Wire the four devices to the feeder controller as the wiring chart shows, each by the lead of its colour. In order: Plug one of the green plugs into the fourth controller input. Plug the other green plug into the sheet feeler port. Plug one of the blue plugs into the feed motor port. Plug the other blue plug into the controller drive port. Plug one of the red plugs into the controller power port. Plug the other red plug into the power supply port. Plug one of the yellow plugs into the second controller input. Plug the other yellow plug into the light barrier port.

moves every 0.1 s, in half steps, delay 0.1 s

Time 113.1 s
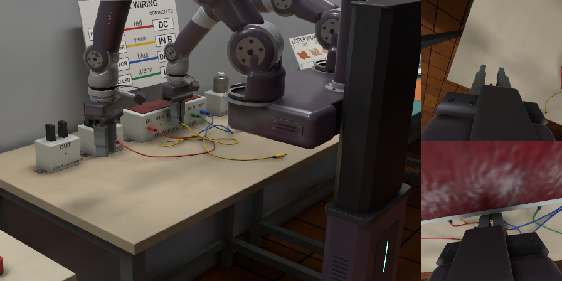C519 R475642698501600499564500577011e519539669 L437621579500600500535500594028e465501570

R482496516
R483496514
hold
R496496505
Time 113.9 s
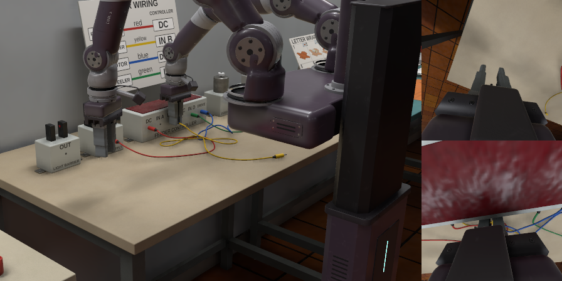C519 R474643699500600500564500577011e519539669 L436621579500600500535500594028e465501570

hold
R504496495500500500518
hold
hold
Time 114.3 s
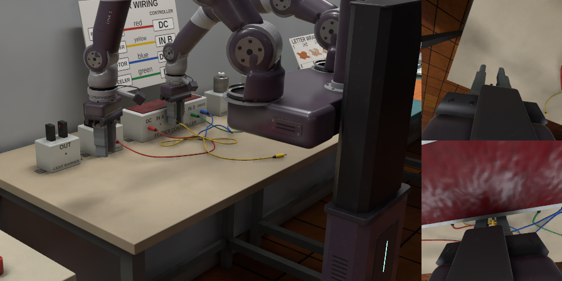C519 R475642698500600501564499577029e519539668 L436621579500600500535500594028e465501570

hold
R502492501 L505498504500502500500
R504482500 L512500508500506500500
R515470491 L523502512500512500500
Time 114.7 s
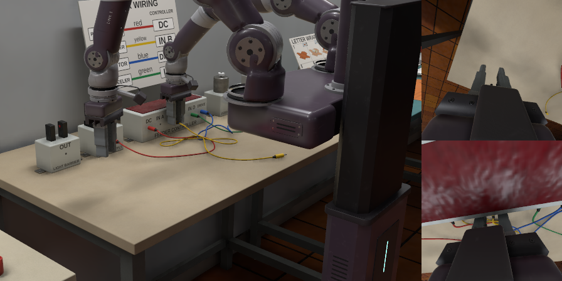C519 R475640698500600500564499577029e519537668 L437621579501600500537500593028e465501571

R530458478 L537502521500518500500
R557458481 L552504530500526500500
R591470497 L565506540502534501500
R613484518 L578508550502542501500
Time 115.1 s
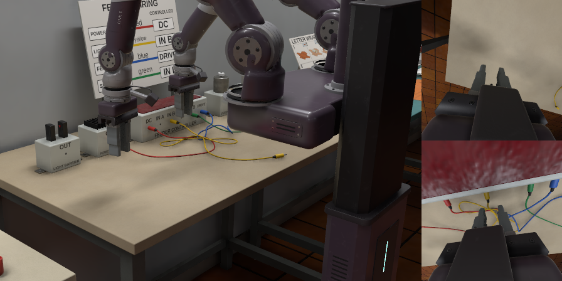C519 R490632696500600501564500577029e525523667 L450623587500600500557500582028e469500577

R620494536 L589510560500550500500
R622498546 L596512565500554500500
R623496548 L600512565500554500500
R621496548 L599512562501554498500
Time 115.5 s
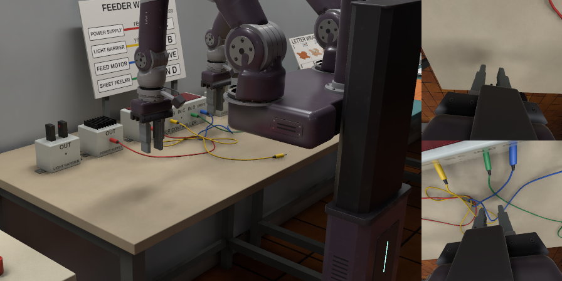C519 R516632706499600500564500577029e539516675 L471626602500600499585501553028e479500591

R622496546 L599514562503556499500
R622496546 L601516563502556501500
R621496548 L599516562500554500500
R619498547 L598516561500554500500
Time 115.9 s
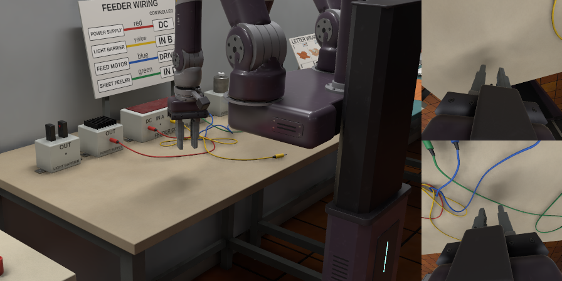C519 R542631716499600500564501577029e555513682 L493629616500600499599500513028e495503605

R619496547 L598514561502556501500
R619496547 L598516559502556501500
R619494547 L598516559500556500500
R622494546 L599516562501556498500
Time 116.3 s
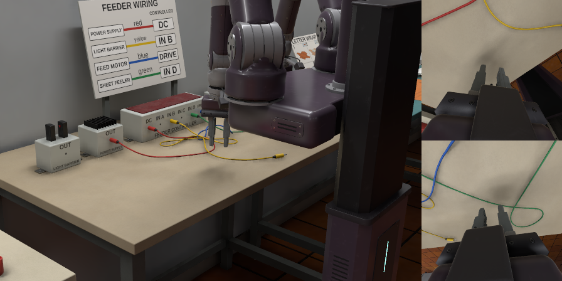C519 R568630726499600500564501577029e571513688 L515633630499600499596501471028e514507615

R620496545 L599516562501554498500
R619496547 L599516564501554498500
R619494547 L599514564502554496500
R621494548 L594512560503552497500
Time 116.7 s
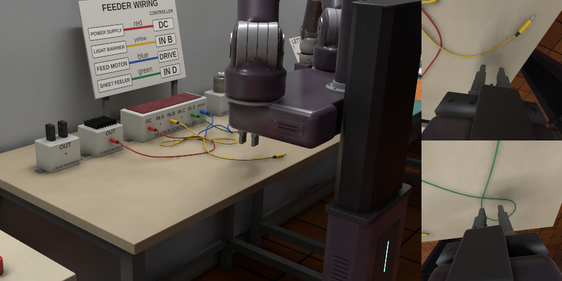C519 R591630736499600499564501577029e587517692 L534636643499600499579500439028e531513620

R620496545 L582510552503546497500
R618496544 L567508545501538498500
R616494543 L554508537501530498500
R605494538 L540506524501522498500
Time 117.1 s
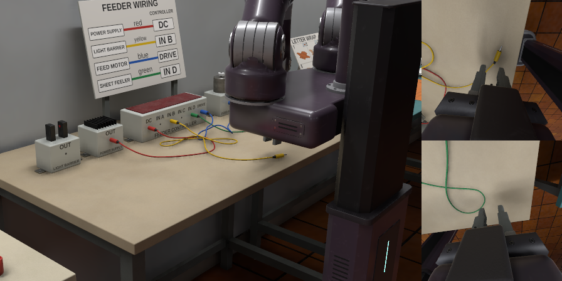C519 R619629747499600499564501577029e602525695 L550638653499600500556500417028e541519622

R588496533 L524502515501514498500
R566496525503500499500 L512500508501508498500
R542496514 L504500502
R524498506
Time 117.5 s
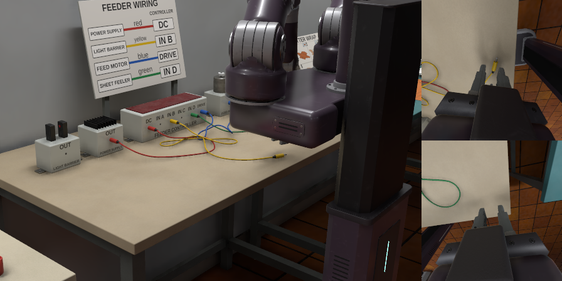C519 R632629752499600500564500577029e610533697 L553639655500600500552500414028e543521623

L501498498
hold
hold
hold
hold
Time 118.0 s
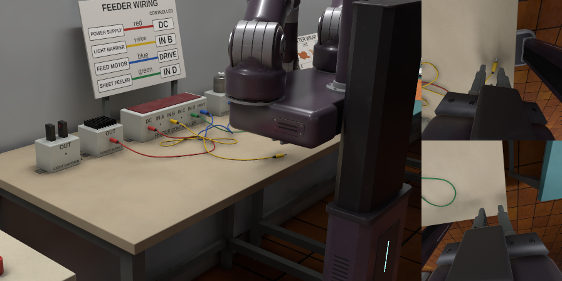C519 R632629752500600500564500577029e610534697 L553639655500600500552500414028e543521623

R499496497
R497496497 L495500496
R495496496
hold
hold
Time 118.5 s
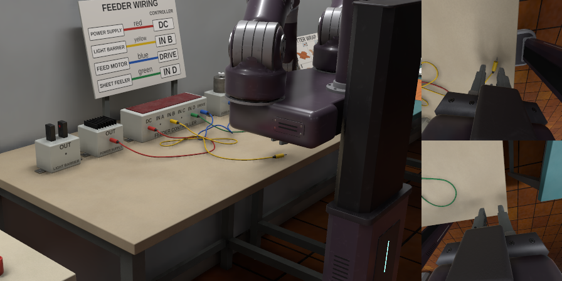C519 R632629752500600500564500577029e610533697 L553639655500600500552500415028e542521623

hold
L497504492500502500500
L494514484
L488528477502504501500
L485536476502506501500
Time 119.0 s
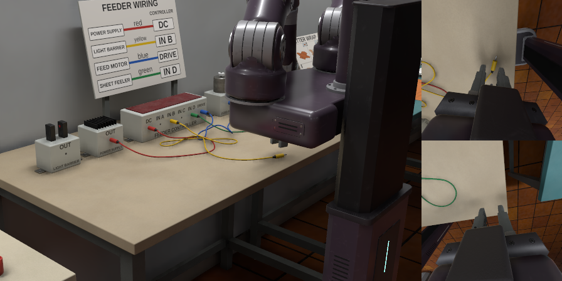C519 R632629752500600500564500577029e610533697 L551642652500600500550500414028e542522623

L490536483
L497530492
L499522497
L499514497
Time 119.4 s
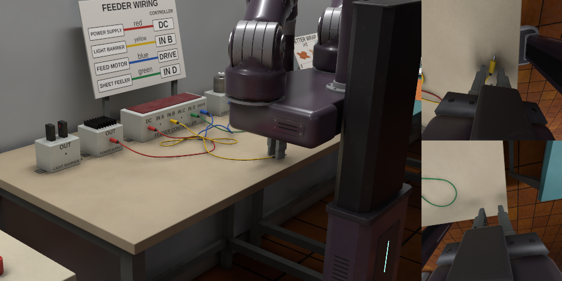C519 R632629752500600500564500577029e610533697 L550650650499600500549500413028e542528625

L501506498
hold
hold
hold
L501500498
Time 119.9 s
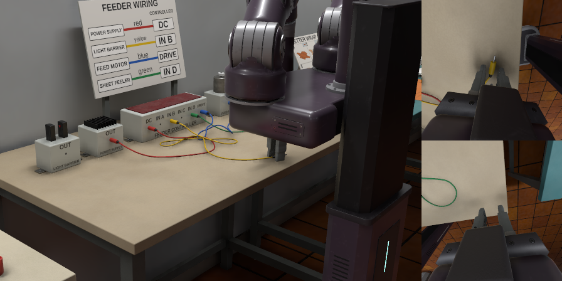C519 R632629752500600500564500577029e610533697 L550650650500600500549500413028e542528625

L501498498500500500472
hold
hold
hold
L499496497
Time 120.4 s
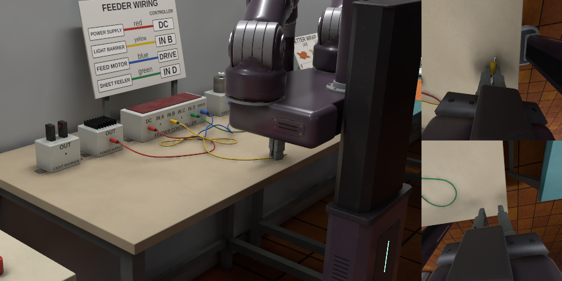C519 R632629752500600500564500577029e610533697 L550650650500600500549500413011e542528625

L499488497
L497476497
L492460494
L478448490500494500500
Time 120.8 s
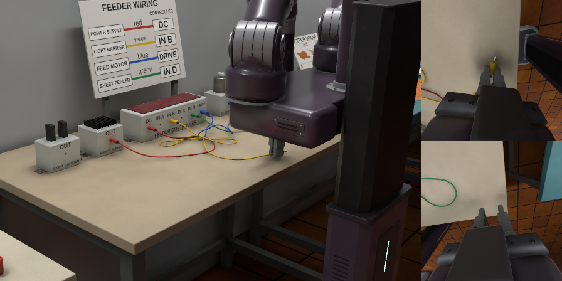C519 R632629752500600500564500577029e610533697 L549645650500600500549501413011e541523624

L450460480500482500500
L420480469500470500500
L401490462498462499500
L392492458498460499500
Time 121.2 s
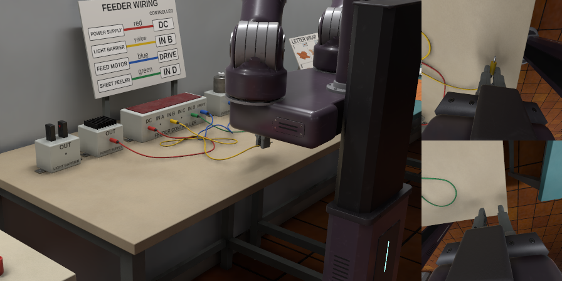C519 R632629752500600500564500577029e610533697 L534639645501600500566500424011e530516622

L388494456499458502500
L386494456499456502500
L386494456499456502500
L387494454499456502500
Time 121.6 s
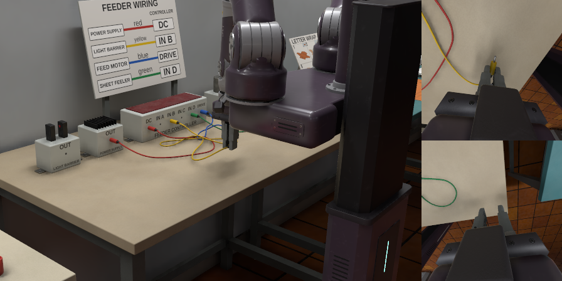C519 R632629752500600500564500577029e610533697 L509638636501600500586499449011e510513619

L388494456499458502500
L388494456499458502500
L387494454499456502500
L387494454499456502500
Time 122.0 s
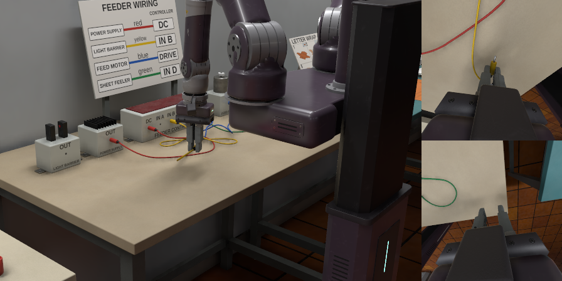C519 R632629752500600500564500577029e610533697 L484636627501600500598499480011e491512611

L386494456499456502500
L386494456499458502500
L386494456499458502500
L388494456499456502500
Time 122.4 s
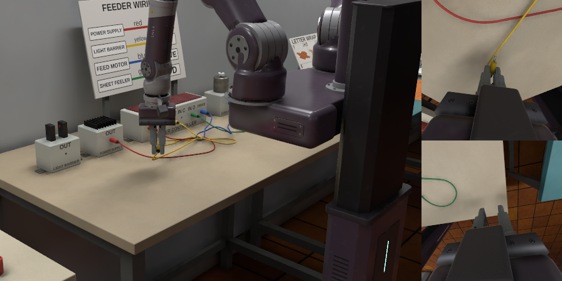C519 R632629752500600500564500577029e610534697 L459635618501600501599499512011e475513600

L386494456499456502500
L386494456499456502500
L385498459499456502500
L389502468499458502500
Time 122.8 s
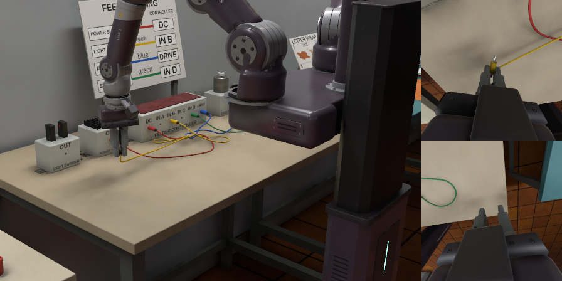C519 R632629752500600500564500577029e610534697 L434634609501600501590499544011e462517590

L410512490499454502500
L433522512499454502500
L453524523499462502500
L465520524499470502500
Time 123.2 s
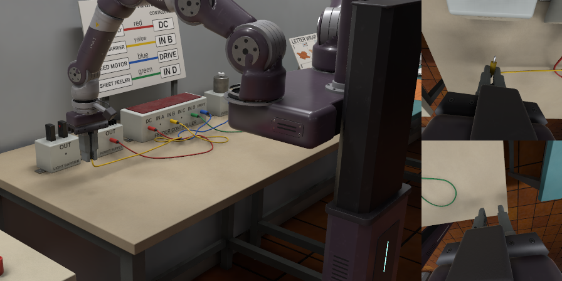C519 R632629752500600500564500577029e610534697 L418638611501600500571499570011e456527589

L477512518499482502500
L484506511
L491502505
L495500502502500501500
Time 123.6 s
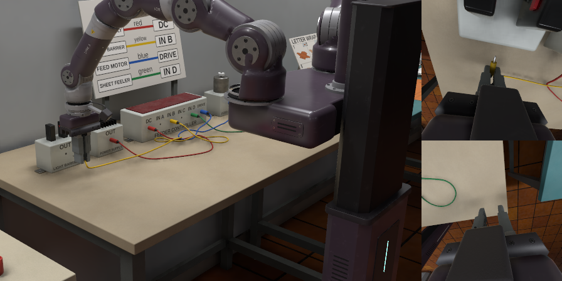C519 R632629752500600500564500577029e610534697 L415640614501600500566500576011e455532591

hold
hold
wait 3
L489498506
L479498513
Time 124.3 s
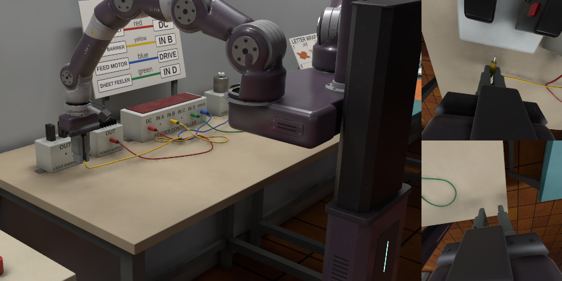C519 R632629752500600500564500577029e610534697 L414640614500600500566500576011e455533591

L483500510
L487498505
L492498503
L494498504
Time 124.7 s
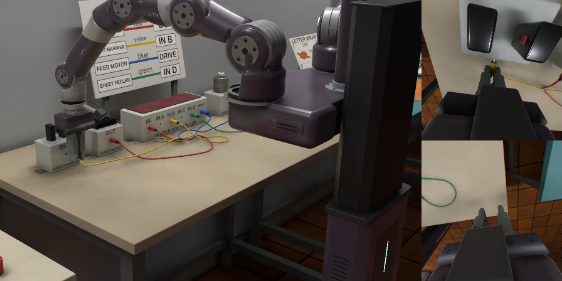C519 R632629752500600500564500577029e610534697 L410640617500600500566500576011e454535591

L491500505
L488500508
L485498509
L484498512
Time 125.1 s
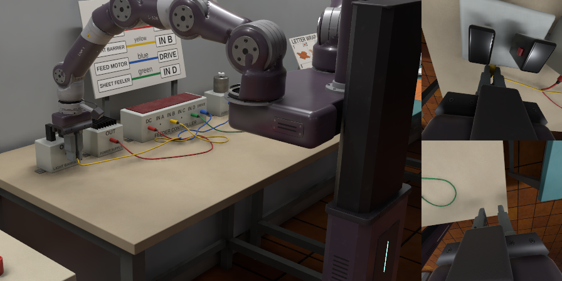C519 R632629752500600500564500577029e610534697 L408640619501600500565500576011e454538592

L484498512
L481498513
L481498513
hold
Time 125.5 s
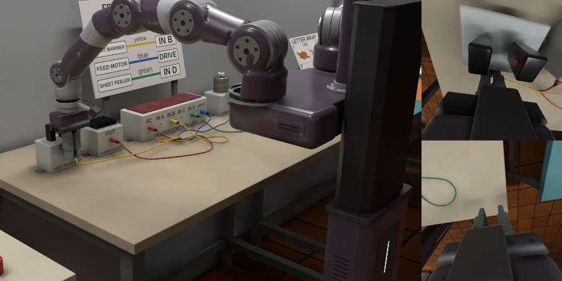C519 R632629752500600500564500577029e610534697 L407640620502600499566500576011e453542593

L494498504
L498498499
L502498496
L504498495
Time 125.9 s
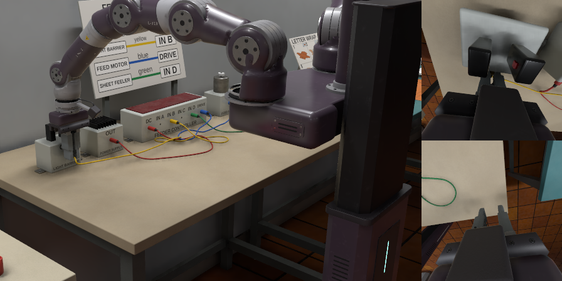C519 R632629752500600500564500577029e610534697 L407640620501600500566500576011e453540592

hold
hold
R502498496 L503498497500500500517
hold
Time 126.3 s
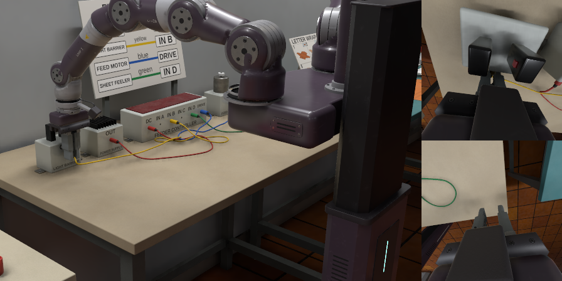C519 R632629752500600500564500576029e610534697 L407640620500600500565500576013e454539593

L502498496
hold
L500498496500500500512
L500490496
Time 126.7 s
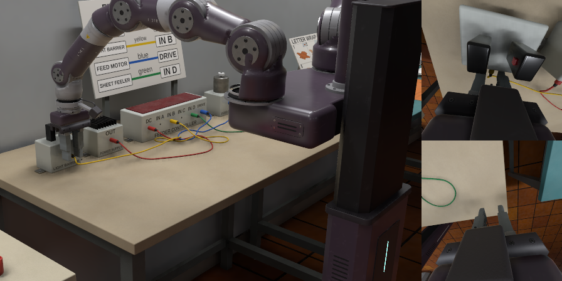C519 R632629752500600500564500577029e610534697 L407640620500600500565500576040e454539592

L502480495
L511466490
L525456483
L549456483
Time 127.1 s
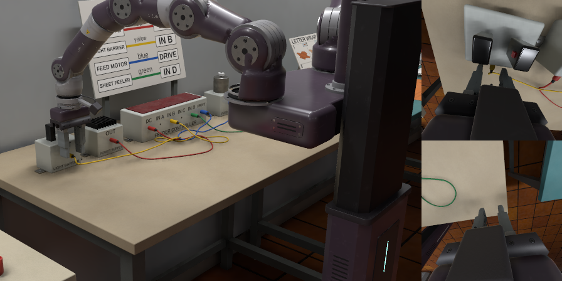C519 R632629752500600500564500577029e610534697 L409635618500600500565500576040e455530591

L573460489
L583462506
L585462525
L586464534
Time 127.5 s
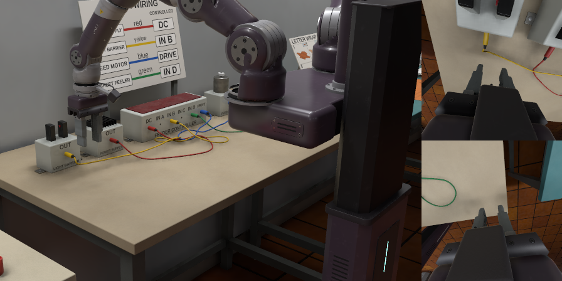C519 R632629752500600500564500577029e610534697 L424626618499600500565501576040e464515593

L585464536
L585464536
L580466531
L569470527
